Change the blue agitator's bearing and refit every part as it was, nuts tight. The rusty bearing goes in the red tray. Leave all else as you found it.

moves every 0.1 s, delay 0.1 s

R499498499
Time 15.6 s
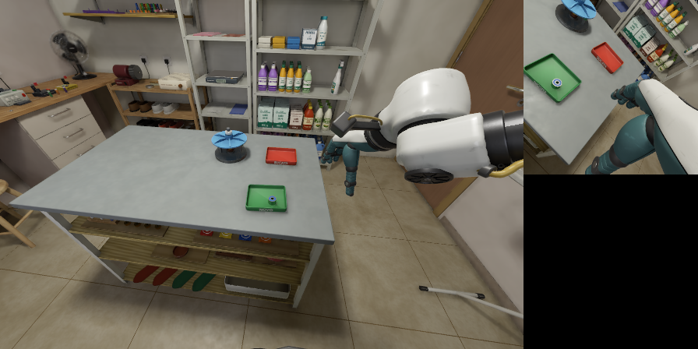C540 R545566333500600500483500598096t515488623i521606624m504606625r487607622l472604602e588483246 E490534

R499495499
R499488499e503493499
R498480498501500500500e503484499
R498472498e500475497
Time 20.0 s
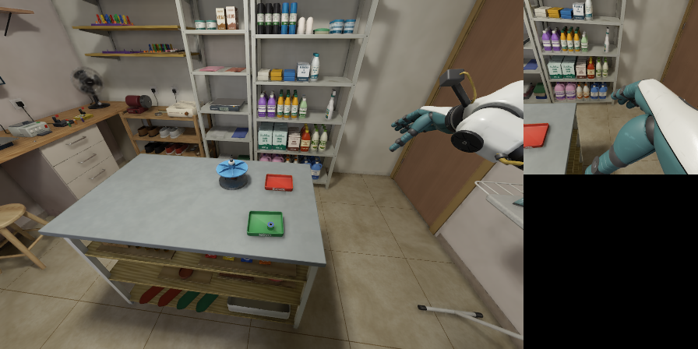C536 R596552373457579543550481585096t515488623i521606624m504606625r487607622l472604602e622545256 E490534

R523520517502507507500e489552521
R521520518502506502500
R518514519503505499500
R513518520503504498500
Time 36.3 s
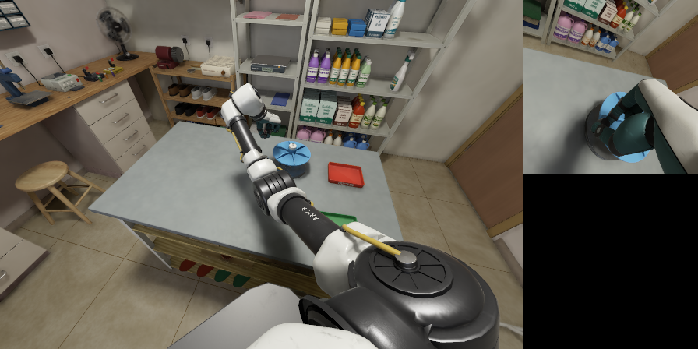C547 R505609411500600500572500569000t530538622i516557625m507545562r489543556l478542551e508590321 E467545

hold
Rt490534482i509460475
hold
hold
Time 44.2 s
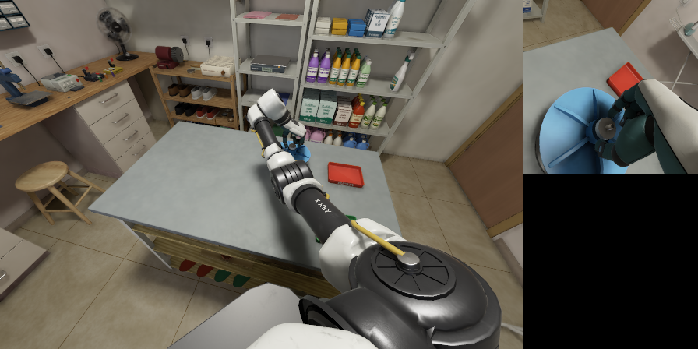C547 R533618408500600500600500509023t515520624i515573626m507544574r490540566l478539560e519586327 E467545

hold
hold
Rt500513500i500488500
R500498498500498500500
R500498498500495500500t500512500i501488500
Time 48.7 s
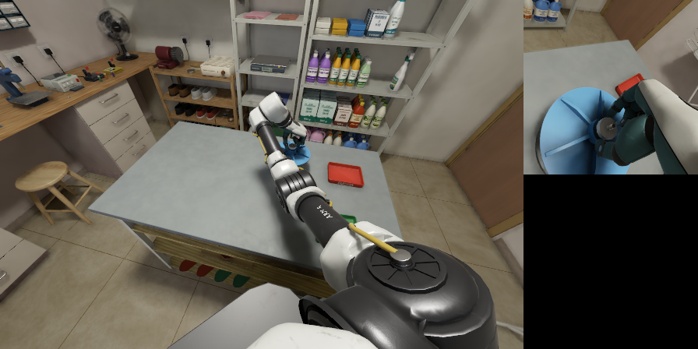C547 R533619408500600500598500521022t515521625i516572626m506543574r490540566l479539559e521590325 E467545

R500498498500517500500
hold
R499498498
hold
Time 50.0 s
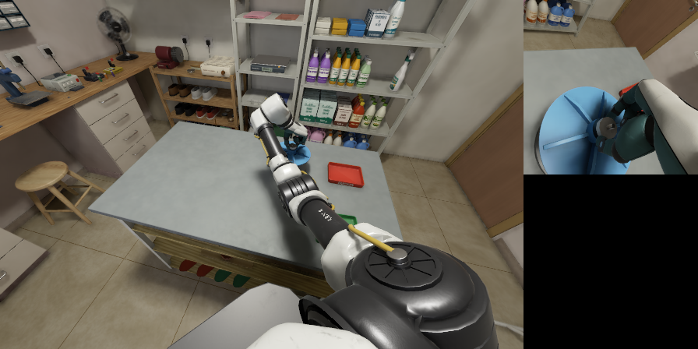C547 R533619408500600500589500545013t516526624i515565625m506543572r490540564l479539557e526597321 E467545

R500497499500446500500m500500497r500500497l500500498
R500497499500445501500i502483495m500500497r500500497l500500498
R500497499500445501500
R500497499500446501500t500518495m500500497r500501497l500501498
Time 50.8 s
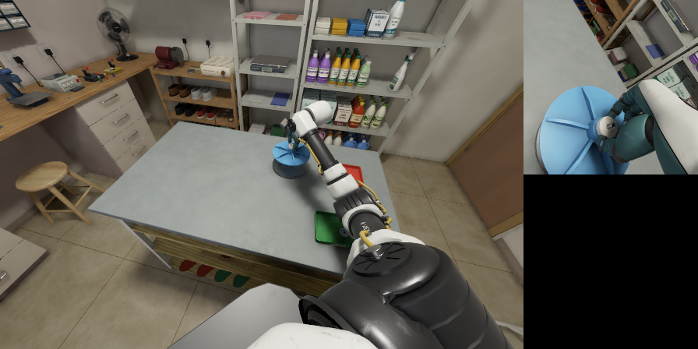C547 R533619408501600500462501593012t516527624i515566625m506544565r490541558l479540552e564598314 E467545

R501497499500453501500m500501499r500501499l500501499
R501497499499456501500
R501497499499459501500
R500497498500467501500m500501499r499501499
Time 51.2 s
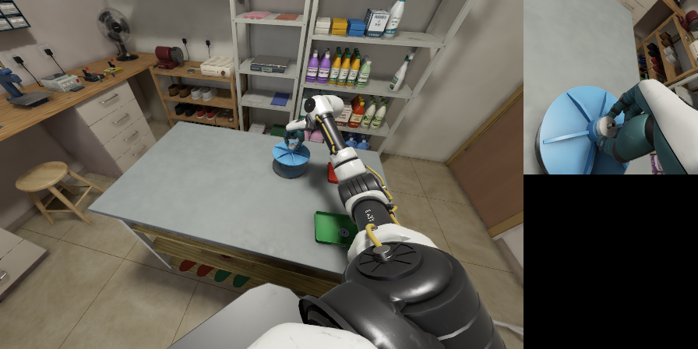C547 R533619408501600500414501550012t516528624i515566625m506544563r490542556l478541551e562589321 E467545

R500497498500481501500
R500497498
hold
hold
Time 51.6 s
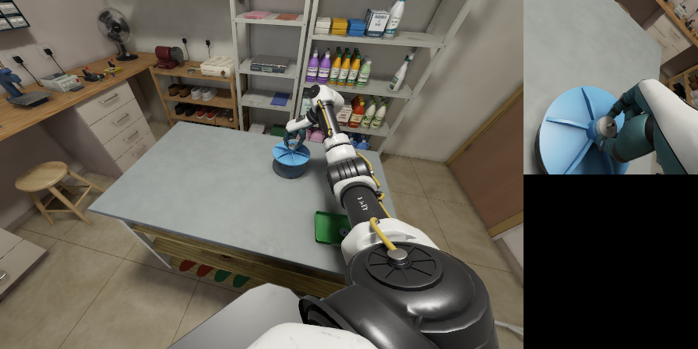C547 R533619408500600500402500522013t516528624i515566625m506545563r490542556l478542551e555583327 E467545

R500497498500505500500t499510498i501490498
R500497498500510500500t500501500i500499500
R500497499500521499500t500498500i500502500
R500498499500531499500t501496500i500504500
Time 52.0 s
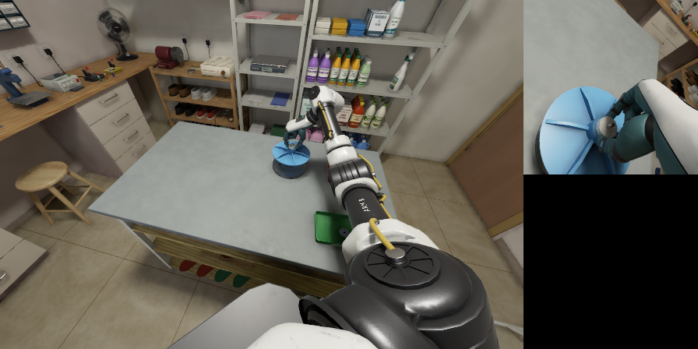C547 R533619408500600500404500528014t515527625i515567626m506545563r490542556l478542551e557584326 E467545

R500498498500540500500t500495500i500505500m500499502r500499502l500499501
R499498497500544501500i500504500m500498506r500499504l500499504
R498498498501547501500m500498507l501498506
R498498499501550500500m500499507r500499506
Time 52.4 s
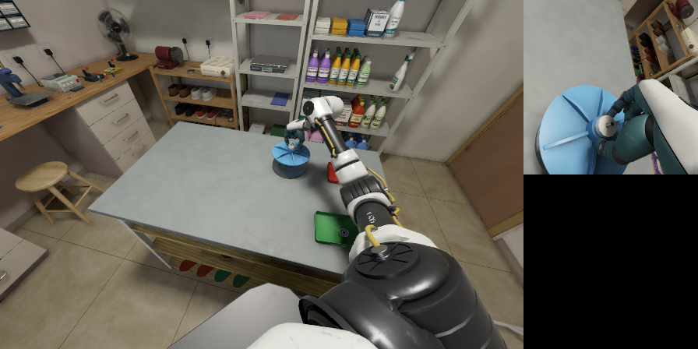C547 R533618408501600500429501571021t515522625i515572626m506544565r490541558l478541552e566592317 E467545

R499499499500552500500m500500506l500500502
R499499498500553500500r500499505l500500502
R499499498500555500500i500499500r500500502
R499499498500555500500r500500502l501499503
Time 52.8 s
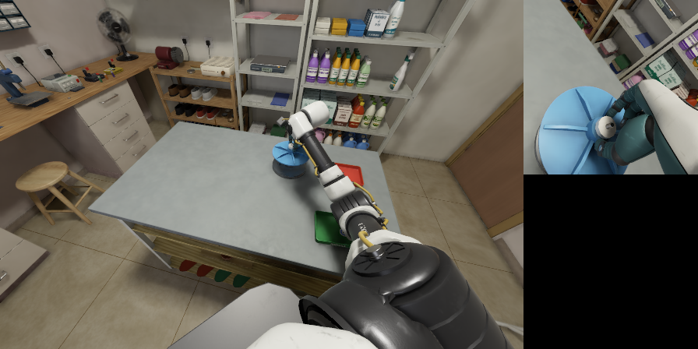C547 R533618408500600500492500600022t515521625i515573626m506543573r490540564l478540557e558602313 E467545

R499498498499554500500l501500502
R499499498499554499500
R499499498499554499500
R499499498499554499500
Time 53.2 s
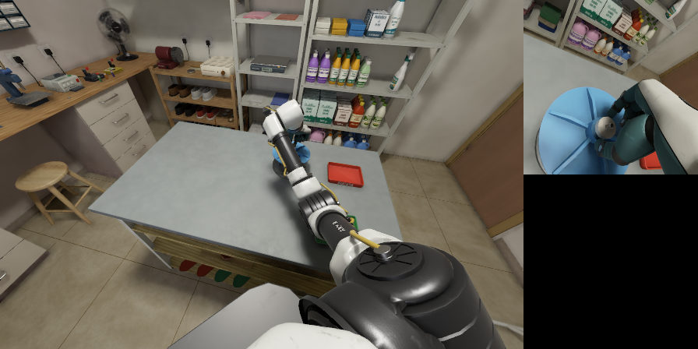C547 R533618408499600501563500578021t515521625i515572626m506543574r490540566l479539559e536603317 E467545

R499498498499550500500m500500501
R498497497499542500500
R499497497500535499500
R499498497500528499500
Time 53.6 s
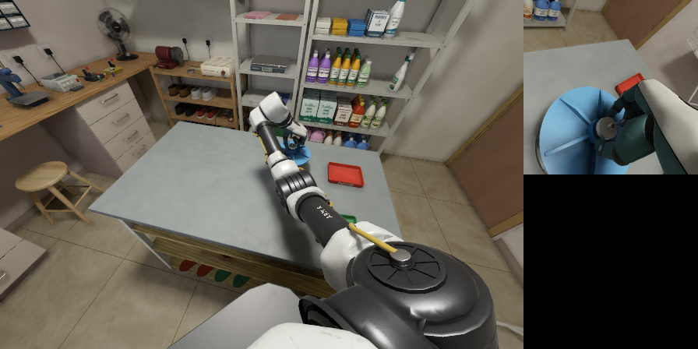C547 R533619408499600500598501521021t515521625i515572626m506543574r490540566l479539560e521590325 E467545

R500498498500516500500
hold
hold
hold
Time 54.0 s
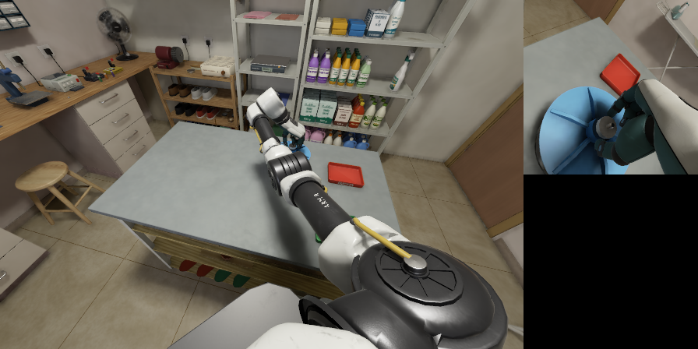C547 R533618408500600500600500495021t515521625i515572626m506543574r490540566l479539560e517580329 E467545

R500498498500496500500t500510500i500489500
R500498498500491500500t499513500i500487500
R500498498500480500500t499510500i500491500
R500499498500468500500t500506498i501493497m500500499l500500499
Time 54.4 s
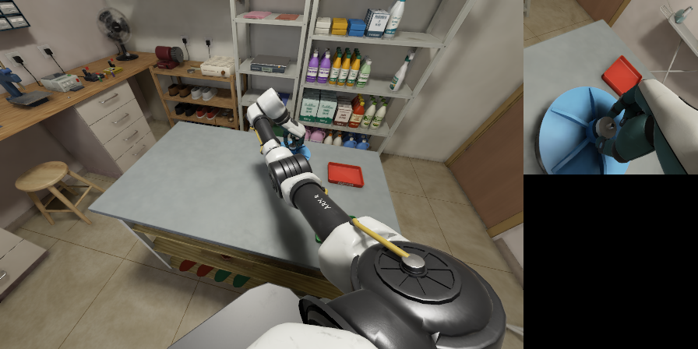C547 R533618408500600500600500501015t515525625i515568627m506543574r490540566l479539560e518583328 E467545

R501499498500458500500t501512496i503486495m500500497r500500497l500500497
R501499498500452500500t501517494i503482493
R500498499500449500500m500500497r500500497l501501497
R500498499500446500500t500519494i503482494m500500497r500500497l501501498
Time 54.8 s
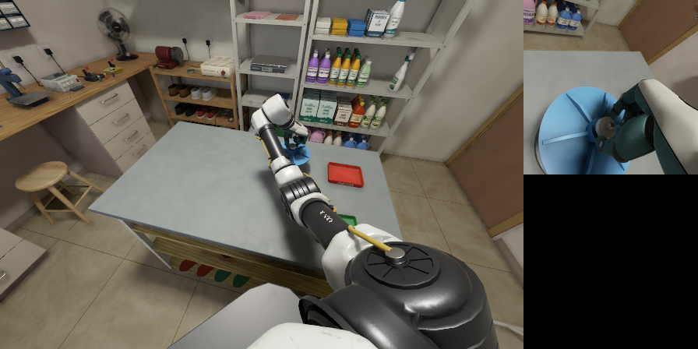C547 R533619408500600500586500551014t516526625i515566625m507543572r490540564l478539557e527598320 E467545

R500497499500446500500i503482495m500500497l501501498
R500497498501446500500t499519495m500500497r500500497l500500498
R499497499501446501500
R499498499500446501500t499518495m500500497r500501497l500500498
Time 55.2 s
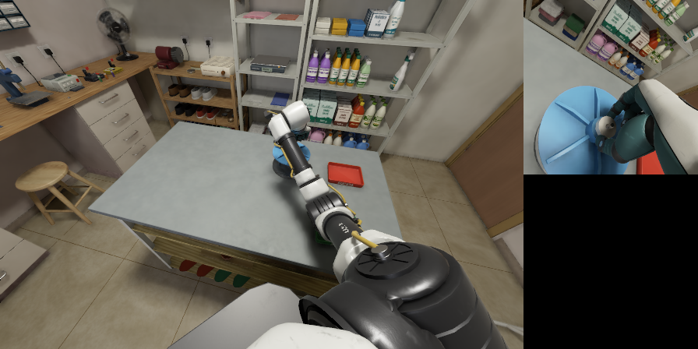C547 R533619408501600500528500596013t517527624i515566625m507543568r490540561l479540555e547604314 E467545

R500498499499446501500
R500497498499448501500i503481494m500500497r500501498l500501498
R500497498500450501500
R500498498500452501500t499517495m500501498r500501498
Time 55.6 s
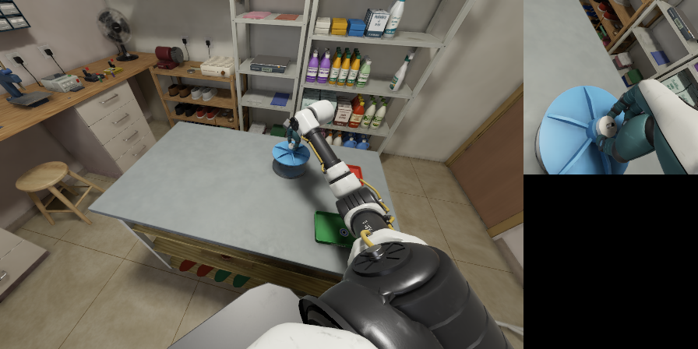C547 R533619408501600500456501590013t516527624i515567626m507543565r490541558l478541552e564597314 E467545

R500497498500454501500
R500497499499457501500
R500498499499460501500
R499497498500472500500
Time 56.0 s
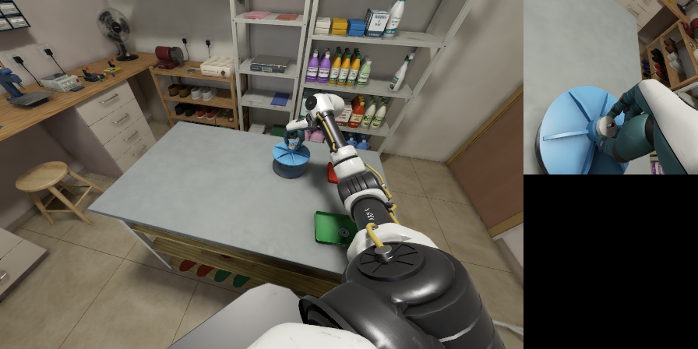C547 R533618408501600500411500546013t516527624i515567626m507544563r490542556l478541551e561588322 E467545

R499497497500486500500
hold
R500498497500500500500
hold
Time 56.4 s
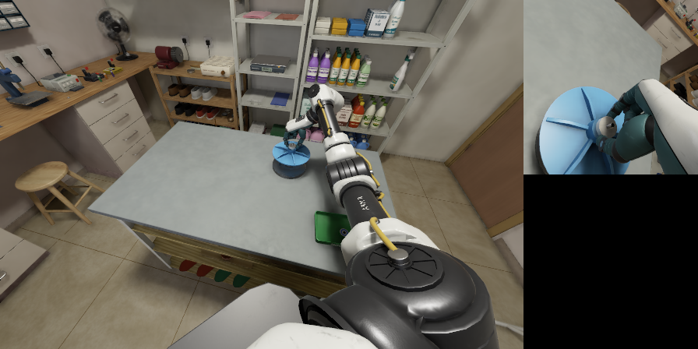C547 R533618408500600500402500522013t516527624i515567626m507544563r490542556l478541551e554582327 E467545

hold
R500497498500504500500t500511497i502488497r500501500
R500498498500510500500t500502500i500498500r500501500
R500498498500521499500t500498500i500502500r500499500
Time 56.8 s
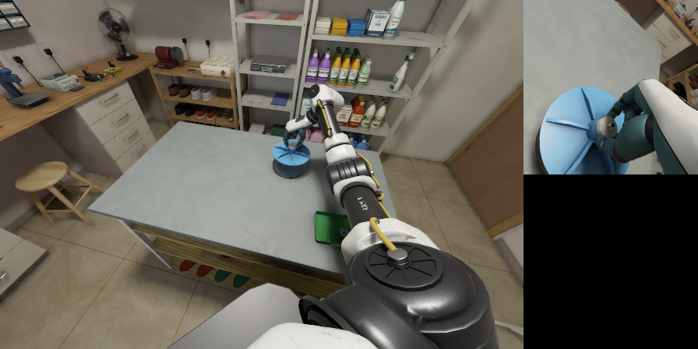C547 R533618408500600500403500524014t515527624i515567626m507544563r490542556l478541551e555583327 E467545

R500498498500531499500t501497500i500504500r500499500
R500498498501540500500t501495500i500505500m500500502r500499501l500499501
R500498498501545501500i500504500m500499506r500500504l500499504
R499498498501547501500t499498500i500502500m500499507r500499503l500499503
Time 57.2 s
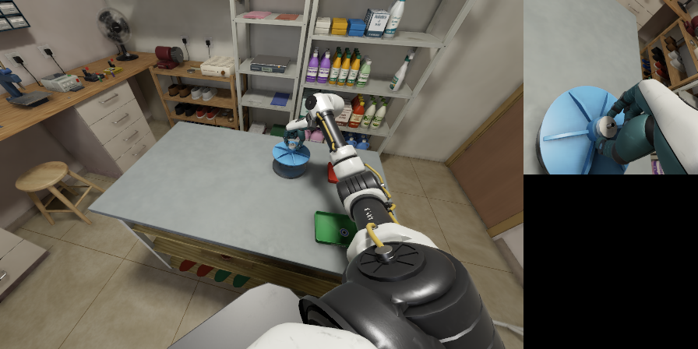C547 R533618408501600500419501559019t516523625i515571626m507544564r490541557l478541552e564590319 E467545

R499498499500550500500m500499507r500499506l501498504
R498498499500552500500i500499500m499500505l501498503
R498498499500553500500r500500504l501499503
R499498499500554500500r500500502
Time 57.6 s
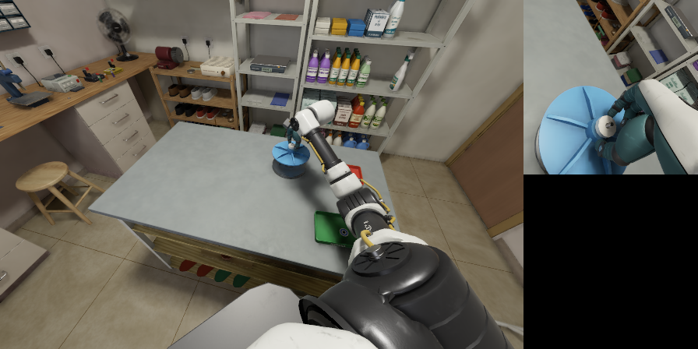C547 R533618408500600500475500597022t515521625i515573626m507543572r490540563l479539557e562600313 E467545

R500499498500555500500m500501501r500500502l500500501
R499499498500554499500r500500502l500500501
R499499498499555499500
R498498498499555499500l500501501
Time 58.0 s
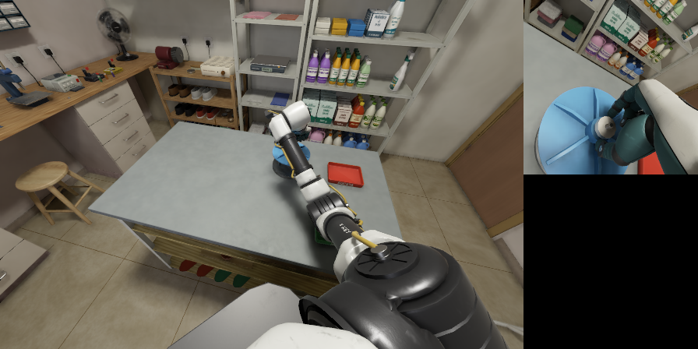C547 R533618408499600501547500588022t515521625i515573626m506543574r490540565l479538558e542604315 E467545

R498498498499555500500
R498498497499549499500
R499498497499541499500
R500498498500535499500
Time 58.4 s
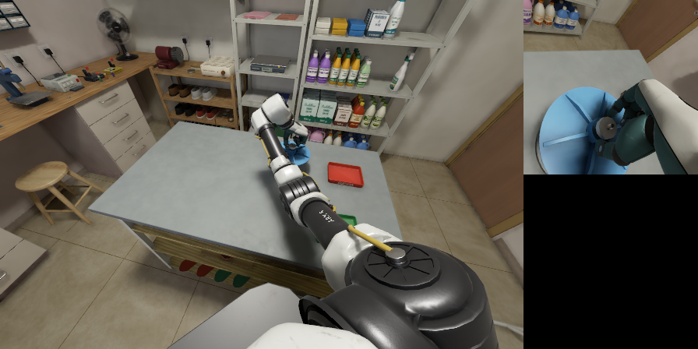C547 R533618408500600500594500534022t515521625i515573626m506544574r490540566l478539559e524594323 E467545

R500498498500528500500
R500497497500517500500
hold
R499498498
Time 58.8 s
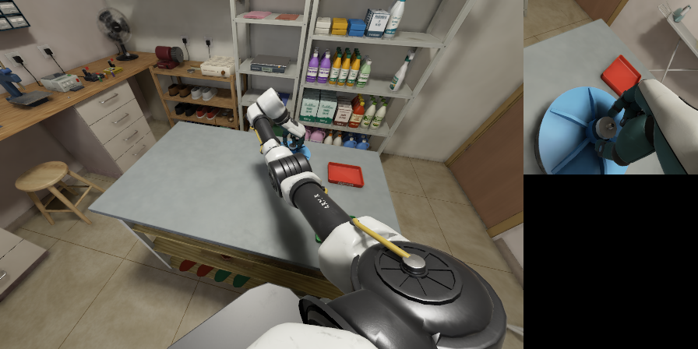C547 R533618407500600500600500496022t515521625i515573626m506544574r490540566l478539559e517581329 E467545

hold
hold
R500498499500496500500t500504500i500495500
R500498499500490500500t500513500i501486500
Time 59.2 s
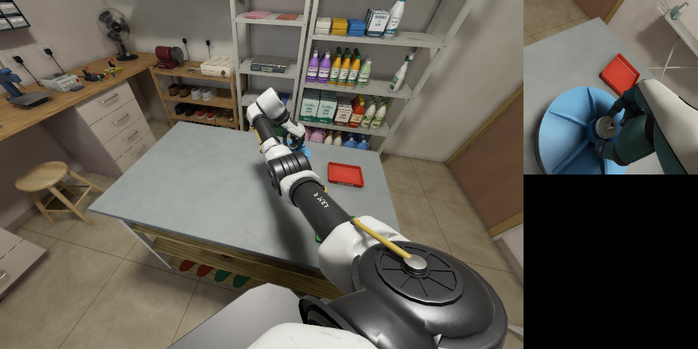C547 R533618407500600500600500495022t515521625i515573626m506544574r490540566l478539559e517580329 E467545

R501498498500479500500
R500498498500469500500t500507500i500496499
R500498498500459500500t501506498i501491497m500500499r500500499
R500498498500452500500t501513495i502485494m500500497r500500497l501500497
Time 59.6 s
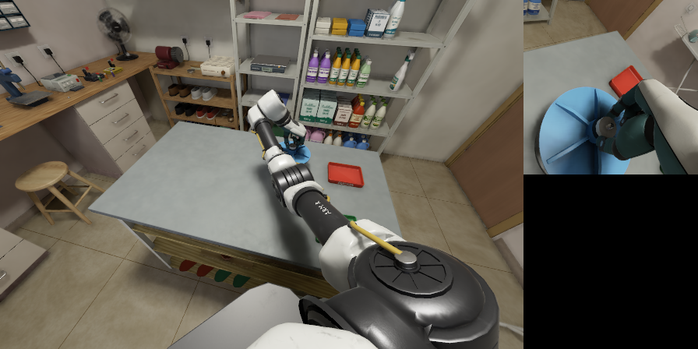C547 R533618408500600500598500521014t515526626i515567627m506544574r490540566l478539559e521590325 E467545

R501498498500448500500t501517494i503480493
R500497499500446500500i503481494m500500497r500500497
R500496498500446500500t500519495m500500497r500500497l501500498
R499496498500446501500t500518495m500500497l500500498
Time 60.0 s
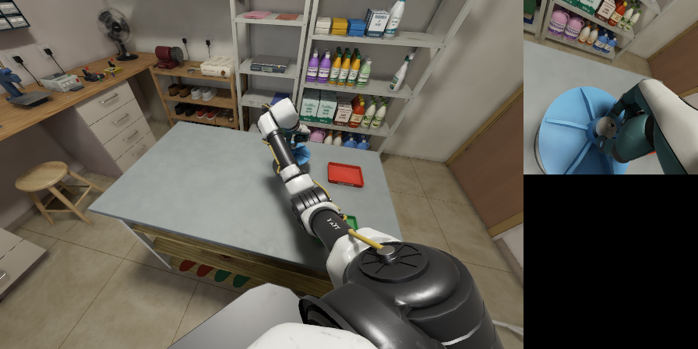C547 R533618408501600500561500579013t516527624i515565625m506544571r490540563l479539557e536603317 E467545

R499496499500446501500t500518495i503481494m500500497r500500497l500500498
R500496499500446501500i503480494m500500497r500500497l500500498
R500496498500447501500
R500496498500448501500m500500497r499501497l500501498
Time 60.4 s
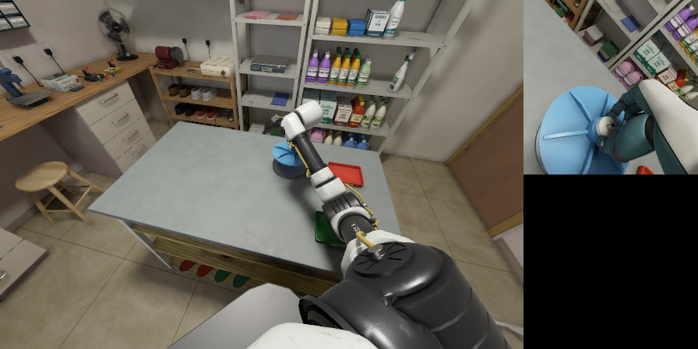C547 R533618408501600500491501600013t515527624i515566626m506544567r491540560l479539554e558602313 E467545

R500496499500450501500
R500496499500452501500m500500497l500501498
R500496499500455501500
R500496499500457501500m500501498r500502499l500501499
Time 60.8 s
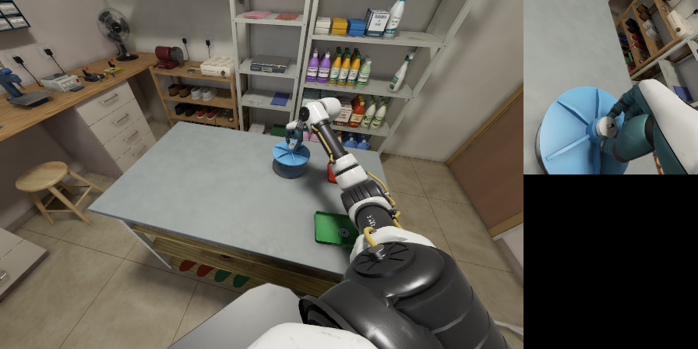C547 R532618408501600500429501570012t515527624i515566626m506544564r490541557l478541552e565593317 E467545

R500496498500460501500
R499495498500471500500
hold
hold
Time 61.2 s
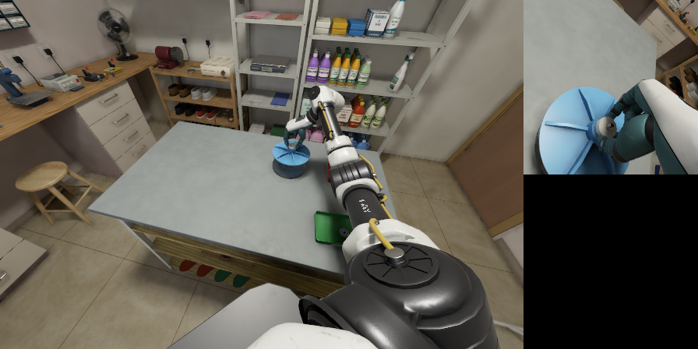C547 R533618408500600500403500525013t515527625i515565626m506545562r490543556l478541551e555583326 E467545

R500496497500500500500
hold
hold
R500496498500504500500t500511497i502488497
R500496499500510500500t500502500i500498500
